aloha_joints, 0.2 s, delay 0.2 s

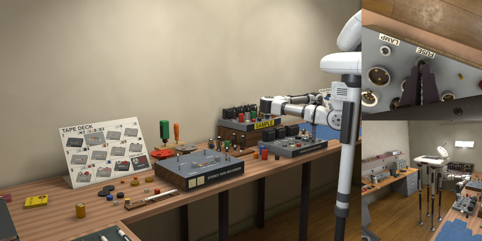R joints -20 94 87 122 -95 -90 46, 548 -271 98, 0 -1 -100, -53 85 -1, 5. Torso joints 608. Base. Camera -560 1444 610, 81 -55 -21, -57 -82 -3
[-0.351, 1.642, 1.518, 2.130, -1.659, -1.569, 0.798, 0.04, 0.608, 0.000, 0.000, 0.000]

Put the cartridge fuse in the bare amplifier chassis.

[-0.351, 1.619, 1.550, 2.134, -1.622, -1.554, 0.796, 0.00, 0.608, 0.000, 0.000, 0.000]
